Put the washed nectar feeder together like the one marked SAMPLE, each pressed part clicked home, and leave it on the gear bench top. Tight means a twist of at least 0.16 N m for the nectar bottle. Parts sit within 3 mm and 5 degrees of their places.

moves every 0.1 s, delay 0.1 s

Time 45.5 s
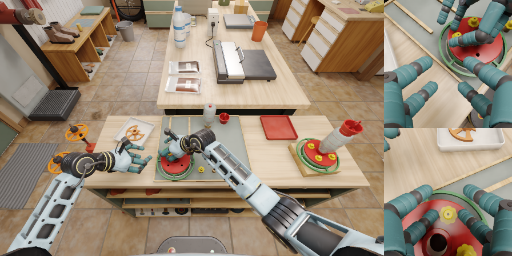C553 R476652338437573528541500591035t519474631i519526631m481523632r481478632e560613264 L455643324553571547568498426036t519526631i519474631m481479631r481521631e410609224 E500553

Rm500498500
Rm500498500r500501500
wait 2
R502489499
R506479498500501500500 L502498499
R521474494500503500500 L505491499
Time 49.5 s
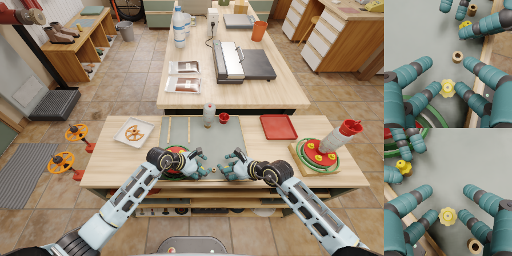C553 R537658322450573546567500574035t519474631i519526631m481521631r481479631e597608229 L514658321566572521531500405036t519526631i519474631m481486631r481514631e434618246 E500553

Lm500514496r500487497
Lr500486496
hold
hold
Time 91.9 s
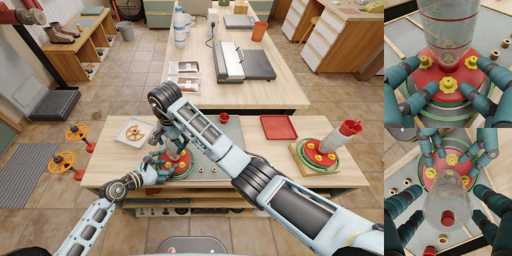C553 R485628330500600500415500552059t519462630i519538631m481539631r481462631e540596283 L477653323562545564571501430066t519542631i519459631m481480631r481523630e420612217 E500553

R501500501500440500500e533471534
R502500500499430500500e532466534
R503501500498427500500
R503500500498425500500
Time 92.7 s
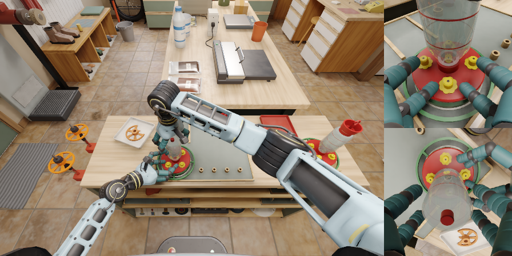C553 R485628331501600500428500430059t519462631i519538631m481538631r481462631e552583296 L477653323562545564571501430066t519542631i519459631m481480631r481523630e420612217 E500553

R501499500500424500500
R501499500500424500500
R501499500500424500500
R501500500500424500500e503491504
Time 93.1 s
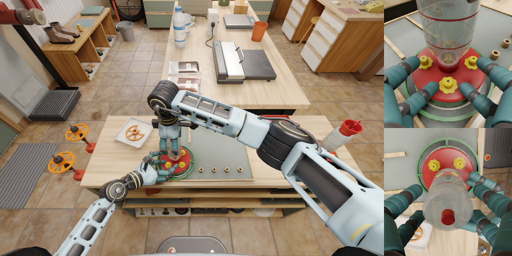C553 R485628331501600500502500400059t519462631i519538631m481538631r481462631e553578298 L477653323562545564571501430066t519542631i519459631m481480631r481523630e420612217 E500553

R501500500499424500500
R500500499499424500500
R501500499500424500500
R500499500500424501500
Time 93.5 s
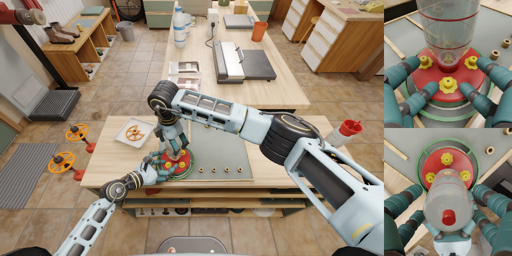C553 R485628331501600500574499433059t519462631i519538631m481538631r481462631e554575300 L477653323562545564571501430066t519542631i519459631m481480631r481523630e420612217 E500553

R501500500500424501500
R501500500500424500500
R501500500500424500500
R501500500500424500500e501494502
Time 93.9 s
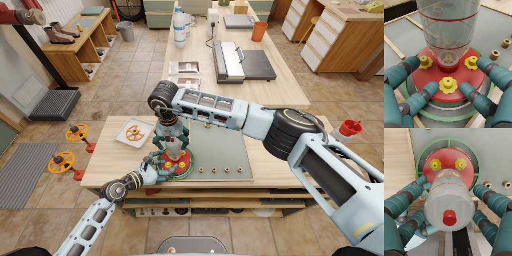C553 R485628331500600500600500508059t519462631i519538631m481538631r481462631e555572301 L477653323562545564571501430066t519542631i519459631m481480631r481523630e420612217 E500553

R501499500500424500500
R501500500500424500500
R501499500500424500500
R501500500500424500500
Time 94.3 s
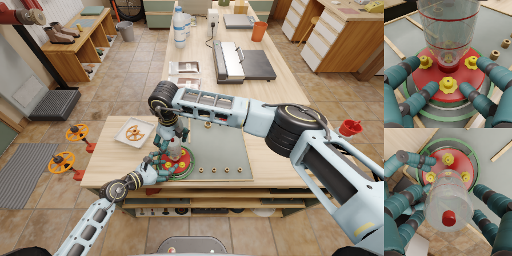C553 R485628331500600501563499578059t519462631i519538631m481538631r481462631e555569302 L477653323562545564571501430066t519542631i519459631m481480631r481523630e420612217 E500553

R501500500499424500500
R501500500499424500500
R500500500500424500500
R500500500500425500500
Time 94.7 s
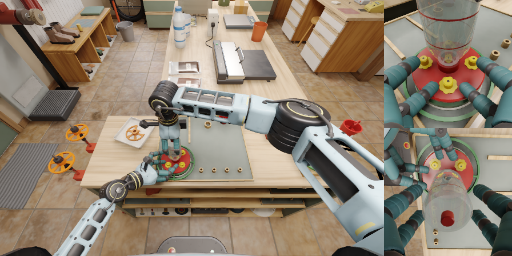C553 R485628331500600500486500599059t519462631i519538631m481538631r481462631e556567302 L477653323562545564571501430066t519542631i519459631m481480631r481523630e420612217 E500553

R501499500500442500500
R501499500500464500500
hold
hold
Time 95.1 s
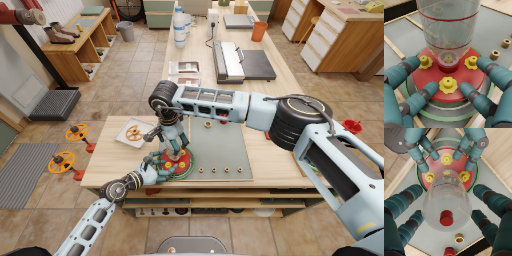C553 R485628331500600500426500568059t519462631i519538631m481538631r481462631e556565303 L477653323562545564571501430066t519542631i519459631m481480631r481523630e420612217 E500553

hold
hold
Rt500503500i500496500m500496500r500504500
Rt500512500i500488500m500488500r500512500
Rt500503500i500496500m500496500r500504500
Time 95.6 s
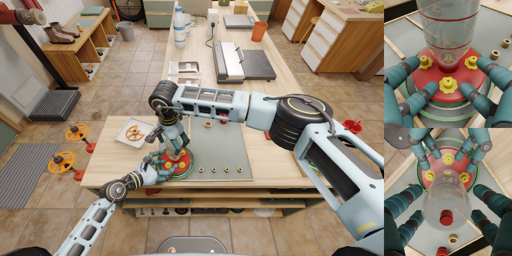C553 R485628331500600500424500565058t519463631i519537631m481538631r481462631e556565303 L477653323562545564571501430066t519542631i519459631m481480631r481523630e420612217 E500553

Rt500513497i500480496m500480496r500520496
Rt500524492i500464486m500464486r500536486
Rt500533486i500454475m500454475r500548475
R500500499500502500500t499530487i500457476m500457476r500546475
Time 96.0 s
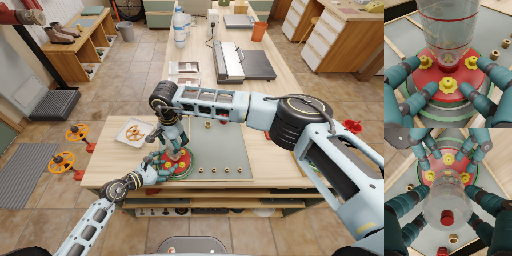C553 R485628331500600500424500565038t519472630i519526630m481527630r481471630e556565303 L477653323562545564571501430066t519542631i519459631m481480631r481523630e420612217 E500553

R500500499500518500500t499528489i500459478m500459478r500544477
R500500500500540500500t499526490i500460480m500460480r500541479e498506499
R500500500499559500500t499525491i500461481m500461481r500540481
R500500500500569500500i500462482m500462482
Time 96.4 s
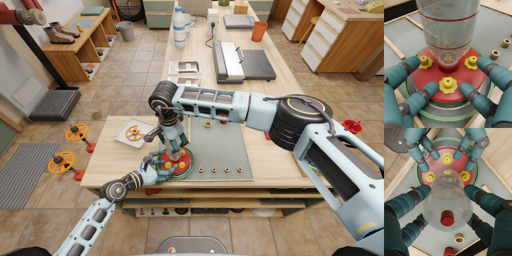C553 R485628331500600500435500576037t519473630i519526630m481526630r481472630e555565303 L477653323562545564571501430066t519542631i519459631m481480631r481523630e420612217 E500553

R500500499500573501500i500463482m500463482r500539481
R500500499500574500500
R500500499500575501500t499524492m500463483r500539482
R500500499500575501500
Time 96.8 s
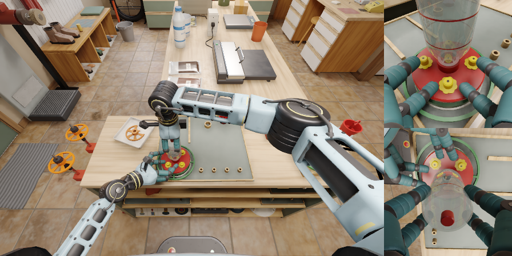C553 R485628331500600501504499600037t519473630i519526630m481527630r481472630e555567302 L477653323562545564571501430066t519542631i519459631m481480631r481523630e420612217 E500553

R500500499500575501500e498510498
R500500500500575500500
R499500500500576500500t499523492i500464483m500464483r500538482
R499500500500576500500
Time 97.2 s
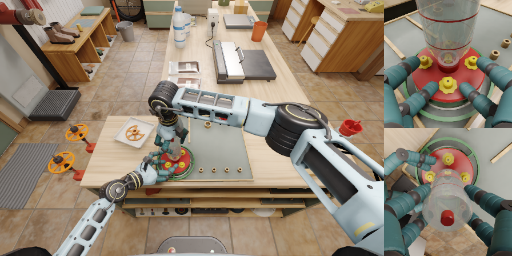C553 R485628331500600500575500566037t519473630i519526630m481527630r481472630e555570301 L477653323562545564571501430066t519542631i519459631m481480631r481523630e420612217 E500553

R499500499500575501500
R499500500501575501500
R499500500501575501500e498512496
R499500500500575500500
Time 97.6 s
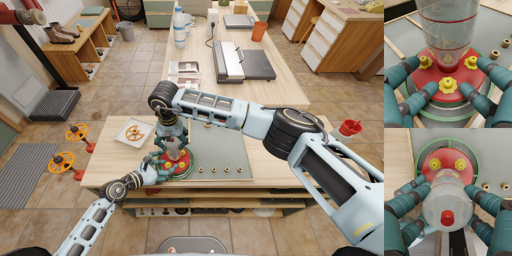C553 R485628331500600500600500491037t519473630i519526630m481527630r481472630e555572301 L477653323562545564571501430066t519542631i519459631m481480631r481523630e420612217 E500553

R499500500500575500500
R499500500500575500500
R499500500501575500500
R499500500501575500500
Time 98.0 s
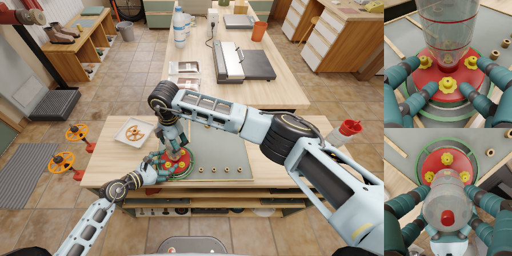C553 R485628331501600499563499422037t519473630i519526630m481527630r481472630e554576299 L477653323562545564571501430066t519542631i519459631m481479631r481522630e420612217 E500553

R499500500501575500500
R499500500500575500500e495514493
R500500500500575500500
R500500500500575500500
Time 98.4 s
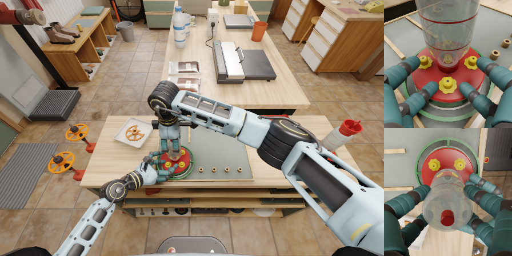C553 R485628331500600499488500401037t519473630i519526630m481527630r481472630e553579298 L477653323562545564571501430066t519542631i519459631m481479631r481522630e420612217 E500553

R500500500501575500500
R500500500500576500500
R500500500500576500500
R500500500500575500500
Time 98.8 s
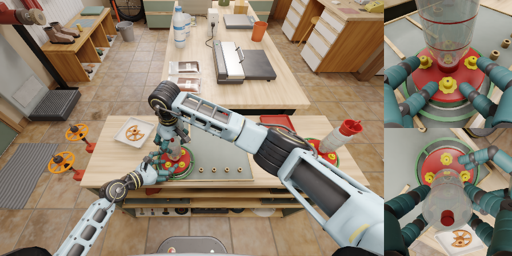C553 R485628331500600500420500440037t519472630i519526630m481527630r481472630e552583296 L477653323562545564571501430066t519542631i519459631m481479631r481522630e420612217 E500553

R500500500500573499500e490514489
R499499500500569500500e481523480
R500500500500557500500e473529472
R501500500500538500500t500524492i500463482m500463483r500539482
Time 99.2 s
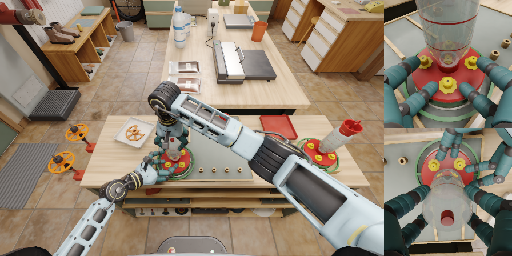C553 R485628331500600500401500514037t519472630i519526630m481527630r481472630e549588292 L477653323562545564571501430066t519542631i519459631m481479631r481522630e420612217 E500553

R501500500
Lm500504499r500499503
Lm500508497r500496503
Lm500509496r500494502
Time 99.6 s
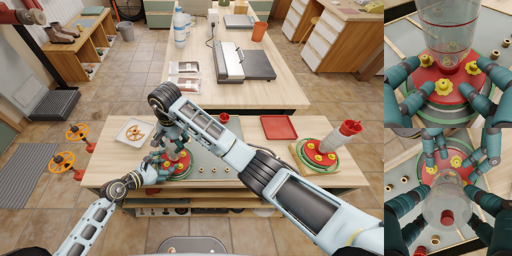C553 R485629330499600500410500544037t519472630i519526630m481527630r481472630e544593287 L477653323562545564571502430066t519542631i519459631m481475632r481522630e421612217 E500553

Lm500511496r500496502
Rt500493501i500497499m500497499r500505499 Lm500514496r500499502
Rt500473499i500519501m500519501r500481501 Lm500516495r500501501
Rt500468498r500481501 Lm500517495r500503499
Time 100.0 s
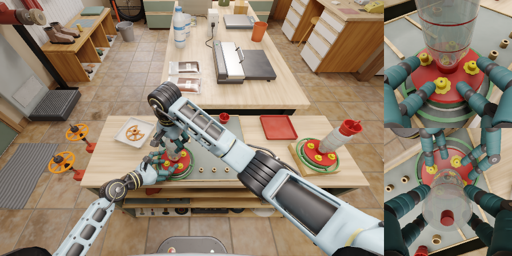C553 R485629331500600500411500545038t520471630i519526630m481527630r481472630e544594287 L477653323563545563571500430066t519542631i519459631m481476631r481519632e420612217 E500553

Rt500477497i500519500m500519500r500481500 Lr500504498
Rt500501500i500513499m500511499r500489499 Lm500515497r500506498
Rt499511502i500504499m500503499r500498499 Lm500513498r500504497
Rt499512502i500499500m500499500r500503500 Lm500510499r500501498
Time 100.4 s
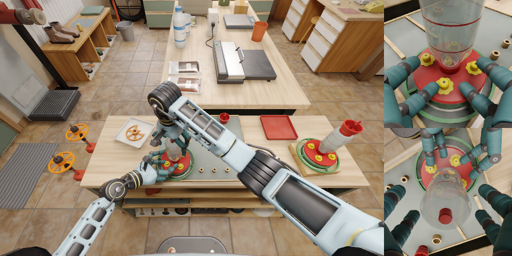C553 R485629331500600500411500546086t520444629i519546631m481546631r481452631e544593286 L477653323563545564571500430066t519542631i519459631m481481630r481523631e420612217 E500553

Rm500497500 Lm500505500r500496499
Lm500499501r500491501
Ri500498500r500502500 Lm500494502r500493503
Lm500490502r500493502
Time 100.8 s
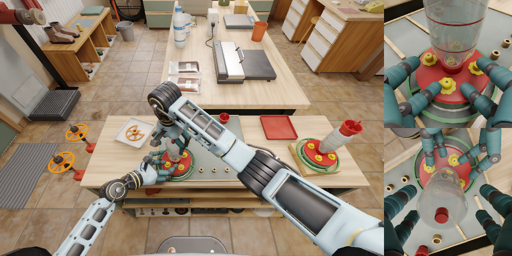C553 R485628331500600500411500546074t519455631i519546631m481545631r481454631e544593286 L477653323562545564571501430066t519542631i519459631m481484631r481523629e420612217 E500553

Lm500489501r500492502
Lm500489501r500495502
Lm500491500r500498501
Lm500496500r500502500
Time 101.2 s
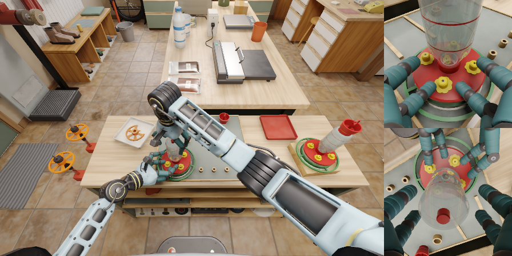C553 R485628331500600500411500546072t519456631i519544631m481545631r481455631e544593287 L478653323563545563571500429066t519542631i519459631m481476632r481517632e420612217 E500553

Lm500502499r500506499
Lm500508499r500508498
R501501502 Lm500511499r500507498
Lm500511500r500508499
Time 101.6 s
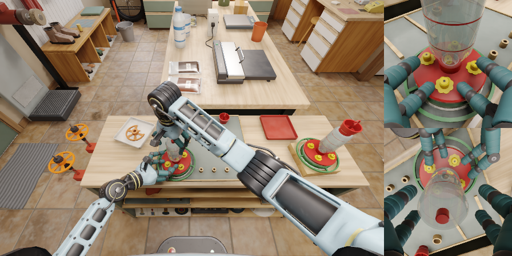C553 R485628331500600500411500546072t519456631i519544631m481545631r481456631e544593287 L477653323563545563571500430066t519542631i519459631m481476631r481520631e420612217 E500553

Lm500510501
hold
Lm500499500r500493503
Lm500498499r500493503
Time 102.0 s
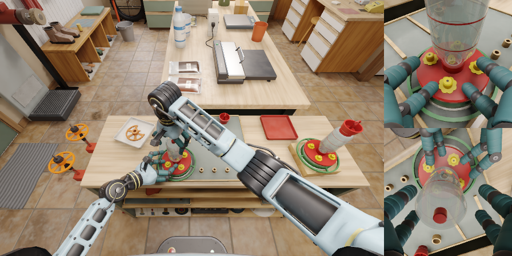C553 R485629331500600500411500546072t519456631i519544631m481545631r481456631e544593287 L477653323562545564571501430066t519542631i519459631m481480632r481527629e421612217 E500553

Lm500498497r500493502
Lr500492502
R500500501500490500500 Lm500504497r500492501
R500499501500468500500e513487515 Lm500503500
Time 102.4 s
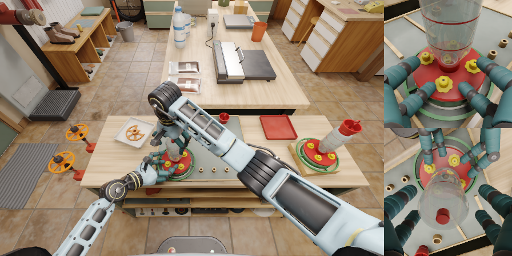C553 R485629331500600500411500546072t519456631i519544631m481545631r481456631e544593287 L477653323563545563571500429066t519542631i519459631m481477630r481521632e420612217 E500553

R501499501500448500500e521477523 Lr500494499
R502498501499434500500 Lm500503503r500495497
R503498501499428500500 Lm500506502r500499497
R502498501499425500500 Lm500506502r500502497
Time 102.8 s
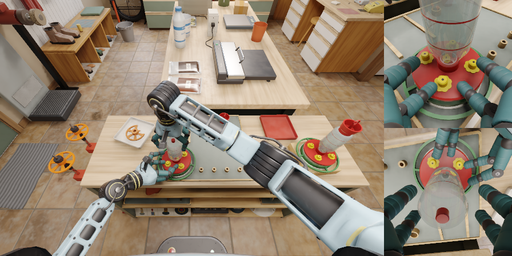C553 R485628331500600500400500495072t519456631i519544631m481544631r481456631e549587293 L477653323563545563571499430066t519542631i519459631m481479631r481521632e420612217 E500553

R501498501499424500500 Lr500501497
R501497500499424500500 Lm500501502r500499498
R502497500499425500500 Lm500497501r500499500
R502497500500425500500 Lm500493501r500499502
